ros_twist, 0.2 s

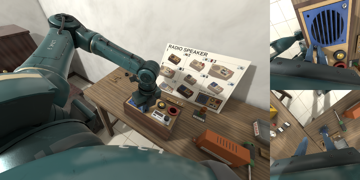R 334 -435 1063, 1 0 -100, 36 93 1, 49. L 343 180 915, 1 -1 -100, 90 -43 1, 13. Base. Head 37 45. Camera 94 49 1320, 56 43 -71, 61 -80 0

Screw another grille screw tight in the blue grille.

right_twist: {linear: {x: 0.000, y: 0.000, z: 0.000}, angular: {x: 0.00, y: 0.00, z: 0.00}}
right_gripper: {position: 0.049}
left_twist: {linear: {x: 0.013, y: -0.002, z: -0.001}, angular: {x: -0.03, y: 0.03, z: 2.16}}
left_gripper: {position: 0.013}
cmd_vel: {linear: {x: 0.000, y: 0.000}, angular: {z: 0.00}}
head: {pan: 0.00, tilt: 0.00}
